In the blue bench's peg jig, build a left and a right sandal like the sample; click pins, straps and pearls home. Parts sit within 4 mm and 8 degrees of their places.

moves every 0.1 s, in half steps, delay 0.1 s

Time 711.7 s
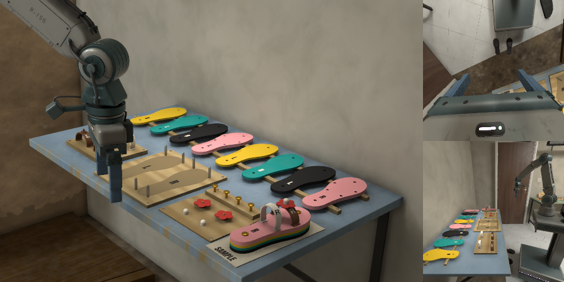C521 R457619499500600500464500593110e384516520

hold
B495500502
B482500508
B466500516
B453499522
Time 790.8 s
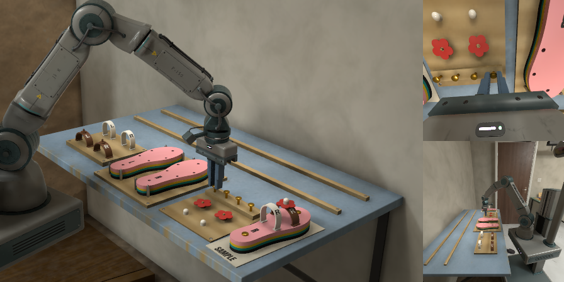C521 R508669606500600500434500575015e433563606

R500498500
R500486500
R499472504
R485458525
R470450551
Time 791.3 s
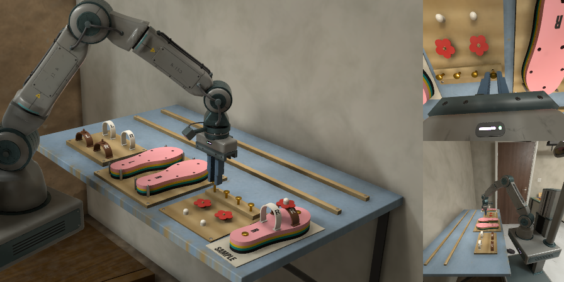C521 R507665606500600500434500575015e432562606

R456458574
R449472588
R444484595
R444488597
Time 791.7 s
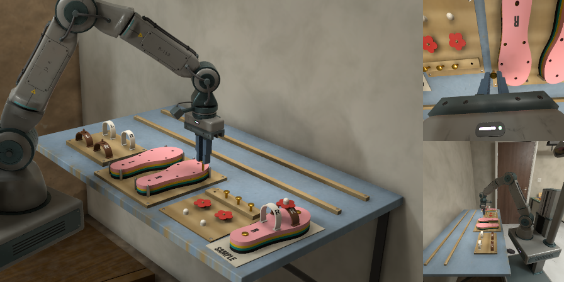C521 R498657623500600499434501575015e423557611

R444492597
R444496595
R444496595
R446498589
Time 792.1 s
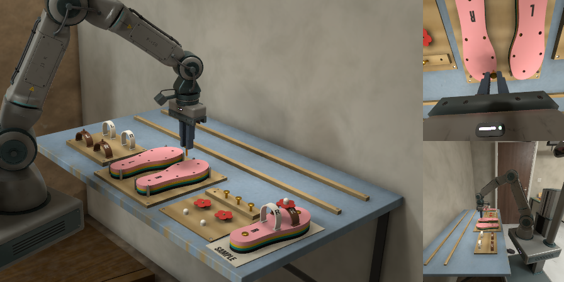C521 R486656643500600499434501575015e415554616

R455502576
R465506558
R478508539
R486510523
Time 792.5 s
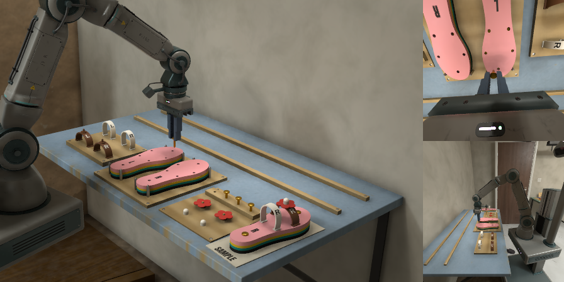C521 R478656658500600499434501575015e411553620

R494508511502502501500
R499504504
R500502500500500500500
hold
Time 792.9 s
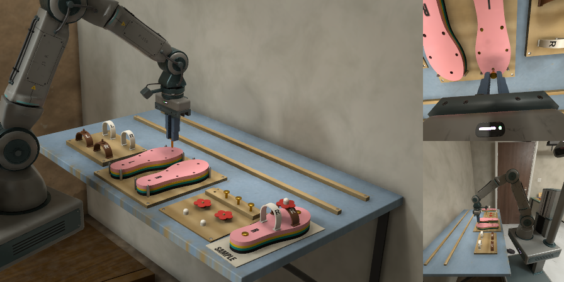C521 R476658660500600500435500576015e412553622

hold
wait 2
R500504500
R500510500
R500518500
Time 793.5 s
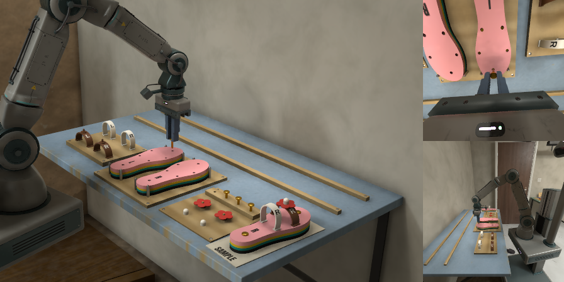C521 R476658660500600500434500575015e412554622

R500524500
R500528500
R500530500
R500524500
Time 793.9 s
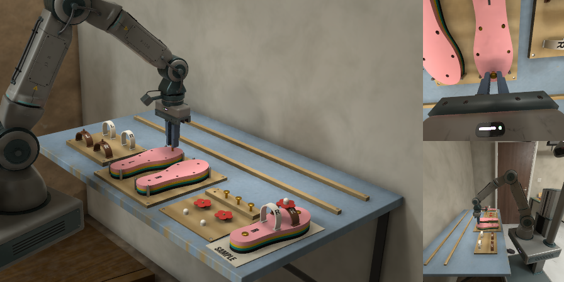C521 R476663660500600500434500575015e414555623

R500518500
R500516500
R500518500
R500520500
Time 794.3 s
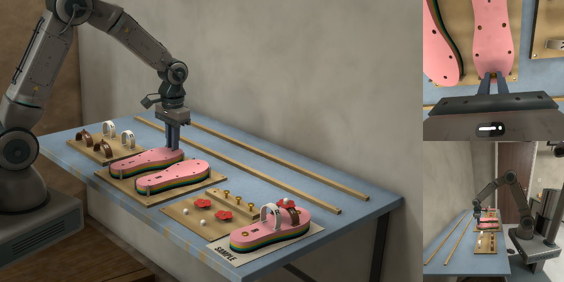C521 R476665661500600500434500575015e415555624

R498522499
R498522499
R498516499
R498516499
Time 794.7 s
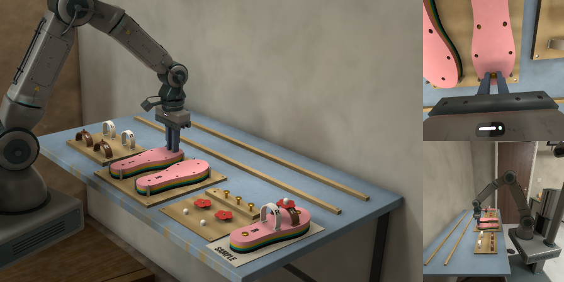C521 R477667661500600500434500575015e416556624

R498518499
R498518499
R498516499
R498506499
R498498499
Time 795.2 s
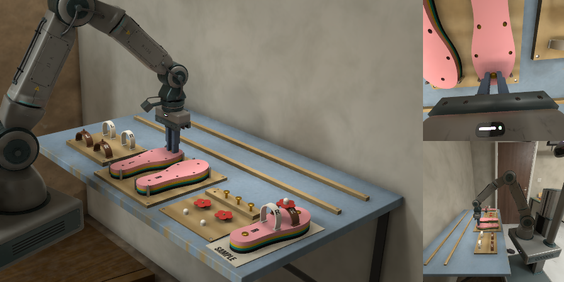C521 R477667660500600500434500575015e416556624

R498498499
hold
hold
hold
R500500500500500500510
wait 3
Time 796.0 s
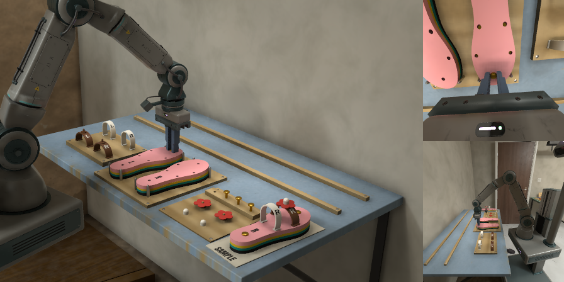C521 R476667660500600500434500575015e416556624

hold
hold
R501494496
R504486493
